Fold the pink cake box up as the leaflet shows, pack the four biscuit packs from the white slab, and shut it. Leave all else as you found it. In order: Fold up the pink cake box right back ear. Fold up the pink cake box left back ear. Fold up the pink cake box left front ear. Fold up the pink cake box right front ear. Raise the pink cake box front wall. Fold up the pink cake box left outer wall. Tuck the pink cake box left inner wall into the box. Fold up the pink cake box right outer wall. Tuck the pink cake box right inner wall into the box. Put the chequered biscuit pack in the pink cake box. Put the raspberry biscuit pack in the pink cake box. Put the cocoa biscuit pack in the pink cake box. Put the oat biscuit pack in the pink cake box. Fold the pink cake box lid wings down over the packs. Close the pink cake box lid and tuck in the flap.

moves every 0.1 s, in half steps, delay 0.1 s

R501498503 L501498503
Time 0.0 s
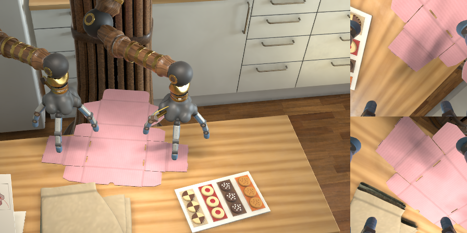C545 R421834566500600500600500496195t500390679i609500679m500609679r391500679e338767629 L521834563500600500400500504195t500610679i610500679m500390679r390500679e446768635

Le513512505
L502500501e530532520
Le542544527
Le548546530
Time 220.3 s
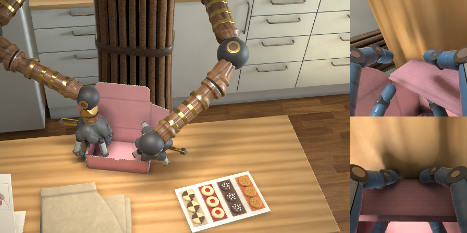C545 R444870568502600499576499566060t500461679i539500679m501541679r460500679e354762607 L503856568504574567552555435075t500547679i548500679m500452679r445499680e566762591

Lr511504498
Rm503514505 L503500502r512504497
Rr493497503 Lr513505497
L506500501500502500500r514505497
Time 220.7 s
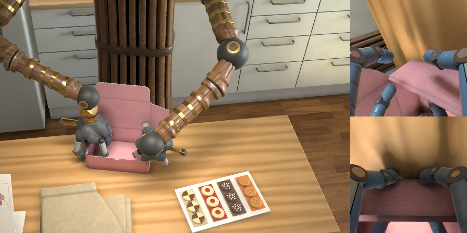C545 R444870568502600499576499566060t500461679i539500679m501541679r460500679e354762607 L503856568504574567552556435075t500547679i548500679m500452679r446499680e566762591

Rm503513504 L507504500500510507500r515505496
L508510498500516512500r516505496
Rm502513504r494498502 L508512498500510507500r517505496
L508514502500500500500
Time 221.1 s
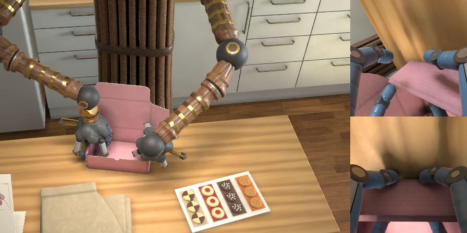C545 R444870568502600499575499566060t500461679i539500679m501540679r460500679e354762607 L503857567504574567542559431075t500547679i548500679m500452679r449499679e565764592

Rm502512504 L507514504500494493500r516505496
Rr495498502 L508514507499492490500r515506496
L507516508500492488500r515507496
Rm502511504r496498502 L508518509498492487500r514508497
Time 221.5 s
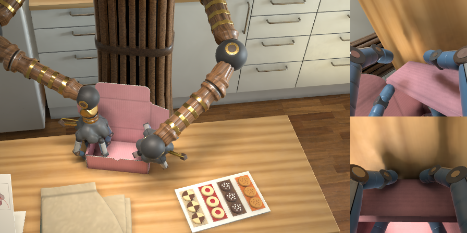C545 R444871568502600500575499566060t500461679i539500679m500540679r460500679e354762607 L503858567503574567547558434078t500547679i548500679m502449679r453497678e564765592

L509520508497494489500m498504500r513509497
L509520508499496490500
Rm502510504r497498502 Lm496508500r510510498
Lm496509500
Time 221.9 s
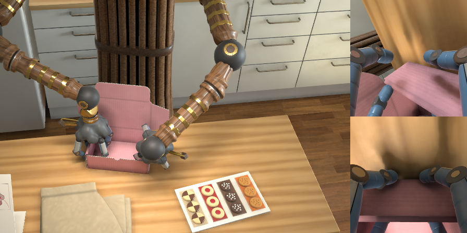C545 R444871568502600500575499566060t500461679i539500679m500540679r460500679e354762607 L503859567503573568552557436081t500547679i548500679m503447679r457498677e563765592

L509516508496500495500m495510499r507510499
Rm501509504 L509514508m496512499r506510499
Rr498499501 Lm496513499r504509500
Lm497514498r503508500
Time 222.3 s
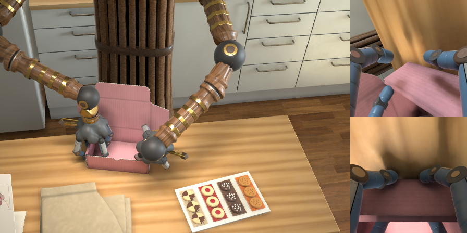C545 R444871568502600500575499566059t500461679i539500679m501540679r460499679e354762607 L503860568503573568552557437081t500547679i548500679m500447680r457501678e564766592

Lm497515498r502507500
Rm501509504r499499501 L509512505m497516497r502506499
L507506504498504496500m498517497r501506499
L508498502500506500500m498518497r501505499
Rm501508504r500500501 L507494500502508504500m499518496r501504499
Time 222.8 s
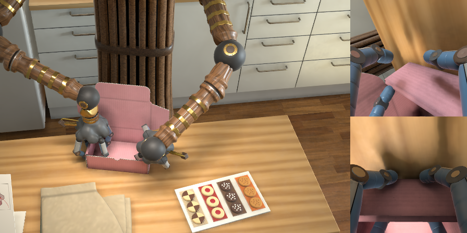C545 R445871568502600500575499566059t500461679i539500679m500540679r460499679e354762607 L503859568504572569551558436079t500547679i548500679m498449680r455504679e563766592

L507494495504510505500m502516496
L508498493502512508500m503515495r503501499
L508504493499512511500m504514496e490496494
Rm500508504r501501502 L508510498494508506500m504512496r504500499
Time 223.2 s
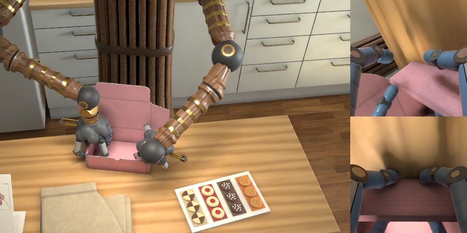C545 R445871568502600500575499566059t500461679i539500679m501540679r460499679e354762607 L504858567504570571542564435074t500547679i548500679m495454679r451505679e561765591

L506514501491502499500m505512496r504499499
Rr501501501 L507518504489498496500m506513496r505498499
Rm500507503 L509522505490498494500m507513496r505498499
Rr501501500 L509524505r505498499
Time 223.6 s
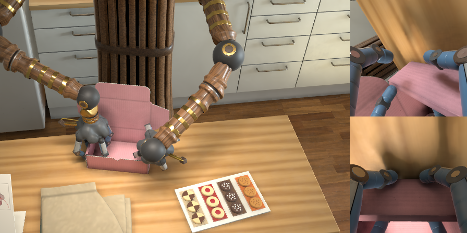C545 R444870568502600499575499566059t500461679i539500679m501540680r460500680e354762607 L504859567503573569540562433077t500547679i548500679m498451678r452502679e563765591

Rr502501500 L508526507494500494500m506516497
Rm499506503
L508522509m505519498r503502499
hold
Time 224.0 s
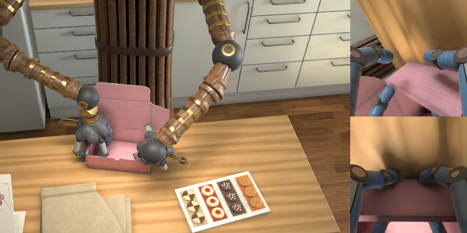C545 R444870568502600500575499566060t500461679i539500679m501540679r460500679e354762607 L504859566503572570542562434080t500547679i548500679m500448678r454499679e562766591

Lm504520498r502502499
Rm499505503r503501500 L508520509490502494500m504521497r501503499
L506520513490496490500m504522497
Rm498505502 L504518516491492483500
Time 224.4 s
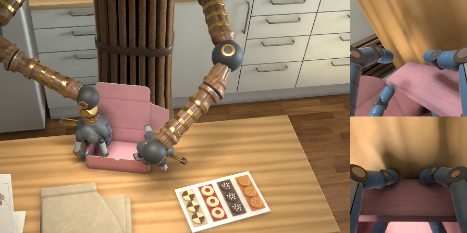C545 R445870568502600500575499566059t500461679i539500679m501540679r460499679e354762607 L504859566502572570544562435078t500547679i548500679m501449678r453499679e562766592

L503518518489490482500m503521497
Rm498505502r504502499 L503518518488492484500m501519497
L506520517490494485500
Rm498504503 L509520517491494488500r501501500
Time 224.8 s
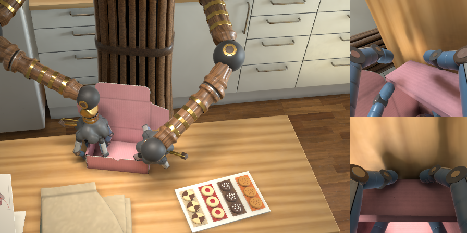C545 R445871568502600499575499566060t500461679i539500679m501540679r460500679e354762607 L503859568502572569555557439073t500547679i548500679m505454678r453501678e563765592

Rm498504503 L508518514492496491500
L510518510m497515498
Rm498504503 L508518509492502493500m496515498
Lm495515498
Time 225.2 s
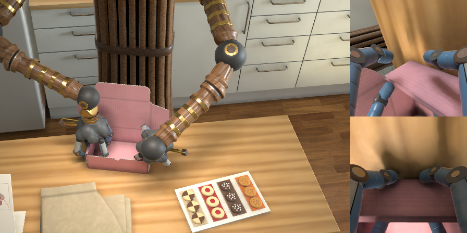C545 R445871568502600500575499566059t500461679i539500679m500539679r462500678e354762607 L503859569502572569559555441074t500547679i548500679m506454679r452500679e564765592

Lm494515497
Rm499504503r500502501
Lm493514497
L509514508m492514497
Rr499502501 L509510505m491514497
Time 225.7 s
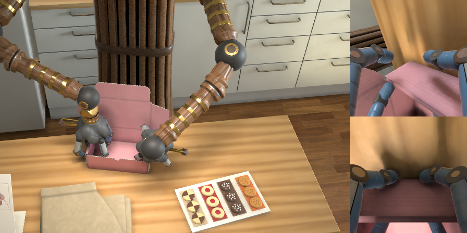C545 R445871568502600500575498566059t500461679i539500679m500539678r463500678e354762606 L503859569503573569559554440074t500547679i548500679m504454679r451500679e565765592

L509508505m490513497e502492497
Rm499503504r498502502 L507506504494500494500
L506504501m491513496r506502499
L506502501m491512496r507502499
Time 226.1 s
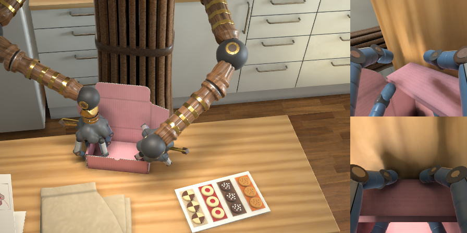C545 R445871568502600500575498566058t500461679i539500679m500539679r463500679e354762606 L504858569504573568560553440074t500547679i548500679m501454679r448500679e565764592

Rr497502501 Lr508502499
Lm493511496r509501498
Rr496502501 Lr510501498
Rm500504503 Lm494510497r511501498
Rr496503502 L505506499499500497500m495509497r511501497
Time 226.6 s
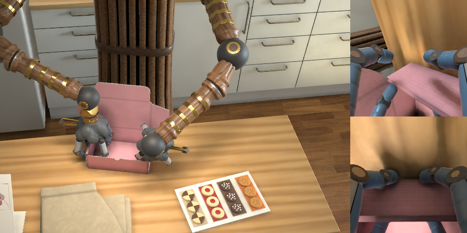C545 R445871568502600501576498565058t500461679i539500679m499538679r463499679e354762607 L504858569504574567560552439073t500547679i548500679m498454679r448500680e566763592

L506504497504500498500r512501497
Rm501505503 L505502496508502498500m496509497
Rm501505502r495503502 L506500494512502500500m498509497r511502497
L506500494512502500500m499507498
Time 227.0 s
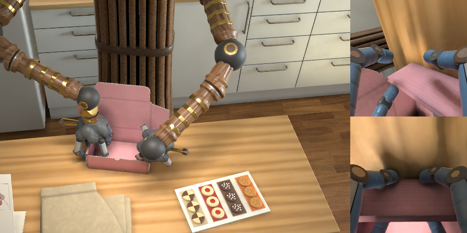C545 R445871568502600501576498565058t500461679i539500679m499539679r463500679e354762607 L504858568505570571559556441072t500547679i548500679m494456678r452500679e561765591

L506498497511504501500m500506498r510502497
Rr494502502 L506498497509502501500m501504499
Lm502501499
Rr493502502 Lm502499500
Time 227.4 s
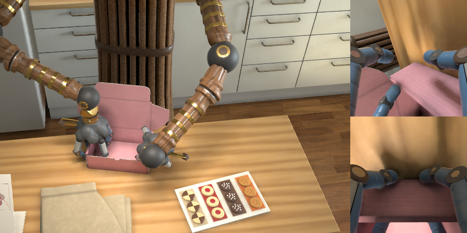C545 R444871568502600500576498565059t500461679i539500679m500539679r463500678e354762606 L504857568505565576557561445068t500547679i548500679m494460677r452499679e557766590

Lm503497501
Rr493502503 Lm505495502r510504497
Rm501503503r493502503 L504502500499500497500m504494502r510504496
Rr492502503 L505506503494500499500
Rm502503503 L504510505491500499500
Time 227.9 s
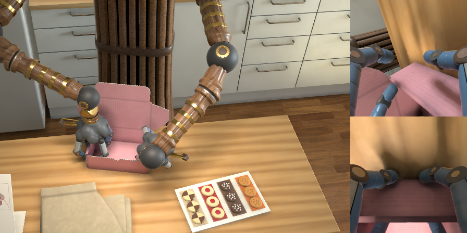C545 R444871568502600501576498565059t500461679i539500679m499539679r463500678e354762607 L504858568505566575556560443073t500547679i548500679m499454678r453498679e559766591

L506512506489500499500r509505497
L507514508489498496500r508506498
Rr491502503 L504516509489496496500r507507499e515496502
Rr491502504 L504518509491496495500r506508499
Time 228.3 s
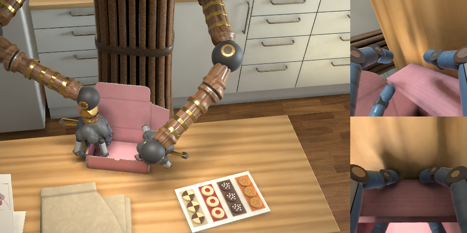C545 R444871568502600501576498565059t500461679i539500679m499539679r462500678e354762607 L504859568504571570556556439079t500547679i548500679m501449679r455497677e563765592

L507520508m498505500r505508500
Rm503503503r491502504 L508518507496498495500m497507500r504508500
L507514504m498510499r503508500
Rr490502504 L508508502498500496500m500512498
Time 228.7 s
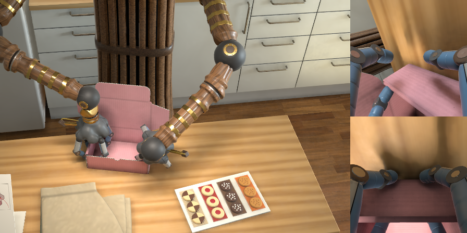C545 R444871568502600500576498565059t500461679i539500679m499539679r462500678e354763607 L504861569504573569558554439082t500547679i548500679m498445680r455499678e564766592

Lm502512498r503508500
L506504501m503512498r502508500
Rr489502504 L506502501500500496500m504512497
Rm504503503 L505494499508494491500m505513497r502507499
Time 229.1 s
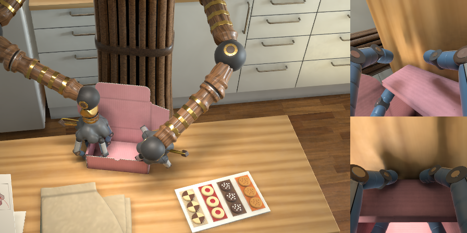C545 R444871568502600500576498565059t500461679i539500679m499539679r462500679e354763607 L504861569504573568558554439079t500547679i548500679m497449680r454501679e564766592

L503484495513492489500r502506499
L504480493516496493500m506511497
Rm504503502r489501503 L505480491514502499500m506508497r504503499
L509490492508508507500m505505498r505501498
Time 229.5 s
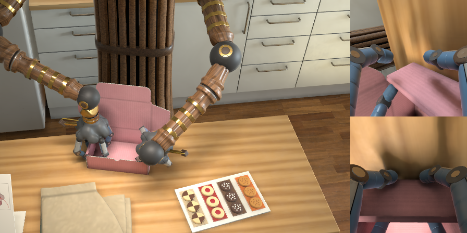C545 R445871568502600500576498565058t500461679i539500679m499539679r462500679e354762607 L504858569505566575563556446070t500547679i548500679m500457678r450504680e557766590

Rm505503502 L508498493504512514500m501500500
L507502495502514517500m498494502r507500498
Rr488502504 L507504495500512516500m497493502r508500498
L505508499495508509500m498494502r508499498
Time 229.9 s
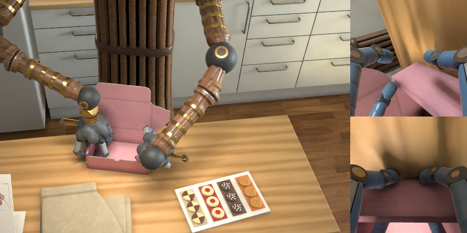C545 R445871568502600500576498565058t500461679i539500679m499539679r462500678e354763606 L505858567505564577551564443070t500547679i548500679m502457678r450503679e556767591

L503510502492502502500m499496501e507494500
L502510504489498499500r508500497
Rr487501504 L502510508488496498500
Rm506503502 L500512512490494494500m496500500
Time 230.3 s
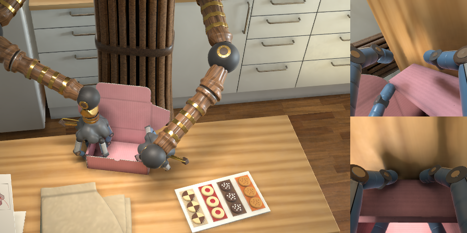C545 R445871568502600500576499565058t500461679i539500679m499539679r462500678e354762607 L505859567505568573548562438076t500547679i548500679m504452679r452499678e561766591

L499512511492492491500
L499512511493490489500m494500500r506503499
L499514511493490489500m493499501
Lm491499502r506504500
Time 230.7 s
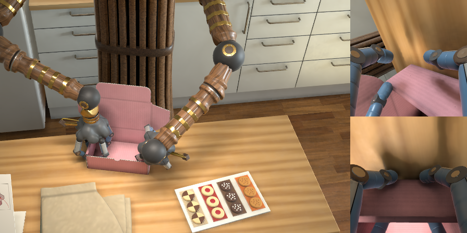C545 R445871568502600500576499565058t500461679i539500679m499539679r462500678e354762607 L505860568504571570554557438075t500547679i548500679m509453677r453498678e563765592

Rr486501504 Lm488498503r505505500
Lm486498503r505506500
Lm485498504
Rm507503503 Lm483498504r505507500
Rr486501505 L500508507497498494500m482497504
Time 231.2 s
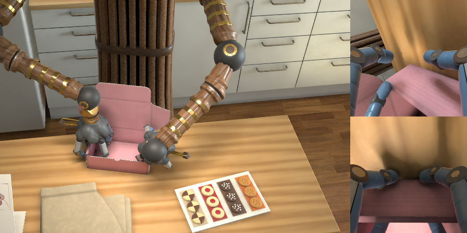C545 R445871568502600500576499565058t500461679i539500679m499539679r462500678e354763607 L505860568504571570555557439074t500547679i548500679m510453677r453498679e563766592

L499504506m481497503r505507499
L499500506500496493500m480496502
L498498503m480495502r507507498
Rm506504502 Lm479493501
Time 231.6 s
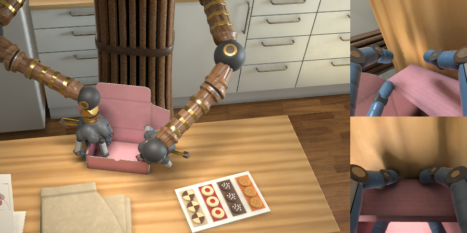C545 R445871568502600500576499565058t500461679i539500679m500538679r461500679e354763607 L505859569504570571557557440072t500547679i548500679m507456679r449499680e563765592

Lm478492501r510507498
L497502501m478491501r511506497
Lm477490500
Rm506505502r487501504 L497502501500496496500m476489500r513506496
L498502496508500498500m475489500
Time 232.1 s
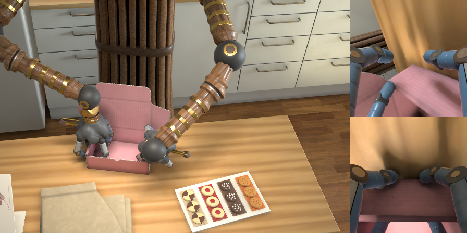C545 R445871568502600500576499565058t500461679i539500679m500538679r461500679e354762607 L506858569505571571556557439072t500547679i548500679m505456679r448500680e563765592

L498500492513502501500m474488500r515507496
L498502492512504502500r516506495
L501502494508504502500m500500499r515505495
L505500496504502500500m513506500
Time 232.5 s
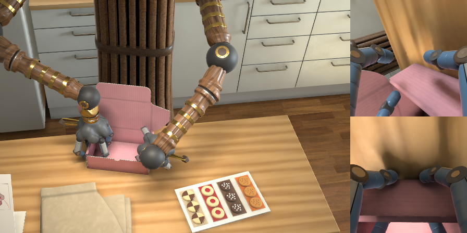C545 R445871568502600499576499565059t500461679i539500679m500540679r461501679e354762607 L505858567506564577552564443083t500547679i548500679m479445679r452501679e554767590

Rr488499504 L505498499m515507500
Lm511505500
Rm507503503r488499504 Lm508502500r513504496
Rr488499504 Lm505501500r513503496
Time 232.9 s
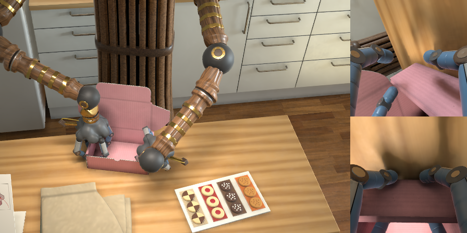C545 R445871568502600499576499565059t500461679i539500679m500539679r460501679e354762607 L505858567506563577551565443076t500547679i548500679m496451679r452502679e554768590

L506498497501502503500
Rm507503502 L509498496499506509500
Rr489499503 L509500496499508509500r513502495
L508500498499506506500
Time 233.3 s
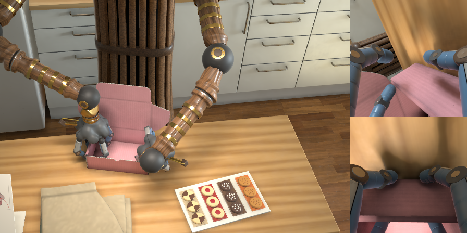C545 R445871568502600500576499565058t500461679i539500679m500539679r460500679e354762607 L506858567506563577545567441076t500547679i548500679m500452679r451502679e554768590

Rm507504502 L505500499498504503500r514502495
Rr489499504 Le492494493
Lr515502495
hold
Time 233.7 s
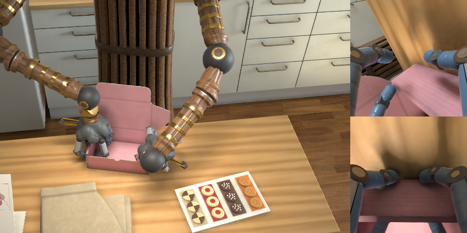C545 R445871568502600500576499565058t500461679i539500679m500539679r460500679e354763607 L506859567507564577542568440076t500547679i548500679m500452679r451501679e554767590

Rr490499504 L504496500499496497500r515501495
L503494502496490491500
L502494504495488485500
Rm507504502 L502500504490490490500
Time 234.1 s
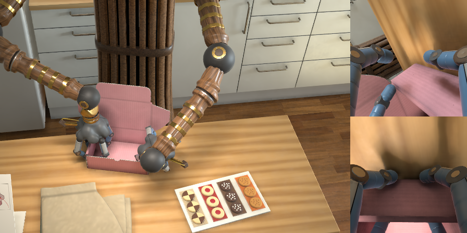C545 R445871568502600500576499565058t500461679i539500679m500539679r461500679e354763607 L506859567506564576547566441076t500547679i548500679m500452679r451501679e556767590

L502506504489494496500
L504510505489496499500r515502495
L503512506490496497500
Rr490498504 L503514506491496495500m495502500
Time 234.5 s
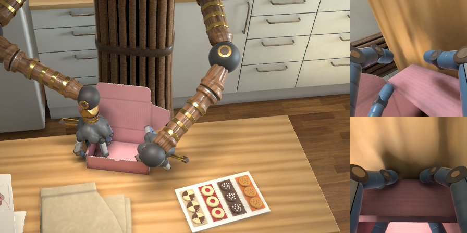C545 R445871568502600500576499565058t500461679i539500679m500539679r461500679e354763607 L505859567505569572551561439077t500547679i548500679m505450678r453498678e560766591

L503516506491496495500m494503501r513505496
L503516506492496493500m493504501
L503514506m490503501r511507497
Lm488504501r511508497
